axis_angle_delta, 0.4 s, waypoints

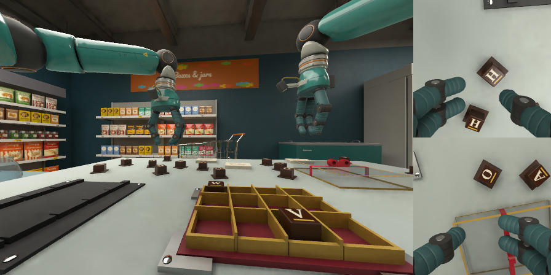R 605 -101 133, 0 1 -100, 99 12 1, 32, tips 0 -25 145, 12 24 146, -12 24 146. L 524 290 103, -2 -1 -100, -14 99 -1, 33, tips 0 26 145, 12 -24 147, -12 -24 147. Base. Head 20 0. Camera 177 31 110, 94 35 0, 35 -94 0

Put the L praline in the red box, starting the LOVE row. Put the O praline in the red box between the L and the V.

right position: 0.5 4.7 -5.2; rotation: -0.01 0.01 -1.00 25.6; gripper: 3.6; thumb: 0.0 -0.2 0.0; index: 0.0 0.2 0.0; middle: 0.0 0.2 0.0
left position: 3.3 13.7 -1.9; rotation: 0.03 -0.04 -1.00 12.2; gripper: 3.7; thumb: 0.0 0.2 0.0; index: 0.0 -0.2 0.0; middle: 0.0 -0.2 0.0
base: 0.0 0.0 0.0
